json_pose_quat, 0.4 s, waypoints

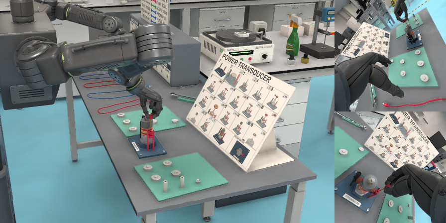R 422 -75 145, 0 0 -100, 100 0 0, 5, tips 12 30 105, 19 48 105, 5 49 106, -8 36 48, -18 36 43. L 443 258 184, 0 -1 -100, -54 84 -1, 76, tips 13 5 105, 20 -83 105, 5 -84 105, -8 -34 56, -17 -33 50. Base. Camera 9 -1325 753, 32 85 -41, 94 -35 2
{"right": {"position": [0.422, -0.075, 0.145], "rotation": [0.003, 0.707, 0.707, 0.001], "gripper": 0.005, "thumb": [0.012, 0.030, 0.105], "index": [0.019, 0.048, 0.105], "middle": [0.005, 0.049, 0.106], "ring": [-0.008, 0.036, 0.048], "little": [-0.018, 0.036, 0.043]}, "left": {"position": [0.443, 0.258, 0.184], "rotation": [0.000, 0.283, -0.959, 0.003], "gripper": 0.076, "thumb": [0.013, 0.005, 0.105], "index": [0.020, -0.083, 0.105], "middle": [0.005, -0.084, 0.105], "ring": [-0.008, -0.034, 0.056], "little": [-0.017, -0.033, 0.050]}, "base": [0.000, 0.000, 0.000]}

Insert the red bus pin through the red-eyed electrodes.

{"right": {"position": [0.421, -0.074, 0.134], "rotation": [0.014, 0.707, 0.707, 0.003], "gripper": 0.000, "thumb": [0.012, 0.040, 0.102], "index": [0.019, 0.044, 0.104], "middle": [0.005, 0.043, 0.104]}, "left": {"position": [0.443, 0.259, 0.183], "gripper": 0.075}}
